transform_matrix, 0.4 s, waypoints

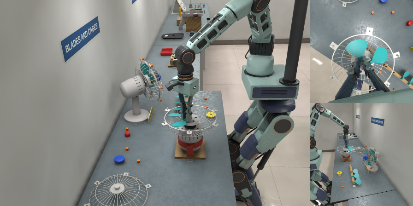R 402 350 199, 0 -1 -100, 79 -62 1, 11. Base. Camera 376 1495 863, 12 -88 -46, -99 -11 -6
matrix: 0.617 0.787 -0.001 0.402 0.787 -0.616 -0.014 0.350 -0.012 0.008 -1.000 0.199; gripper: 0.011
base: 0.000 0.000 0.000

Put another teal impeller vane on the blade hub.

matrix: 0.616 0.788 -0.001 0.401 0.788 -0.616 -0.015 0.350 -0.012 0.008 -1.000 0.201; gripper: 0.026
